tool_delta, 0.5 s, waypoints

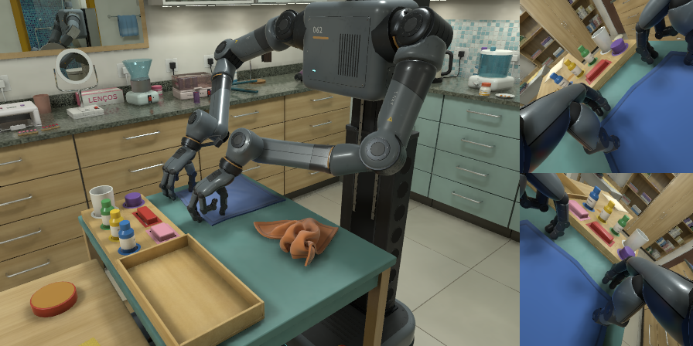R -255 526 1108, -1 100 0, -73 -1 -69, 51, tips 17 13 124, 27 80 125, 6 81 125, -13 41 67. L -149 527 966, -1 100 2, 92 0 39, 51, tips 17 -13 123, 27 -80 125, 6 -80 124, -13 -40 67. Base. Camera 544, -1 39 92, 100 2 0

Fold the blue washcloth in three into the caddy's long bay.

R500498504500500500493t501505500i500496500m500495500r500500500 L498502506500500500493t500495500i500504500m500504500r500501500 B500500500
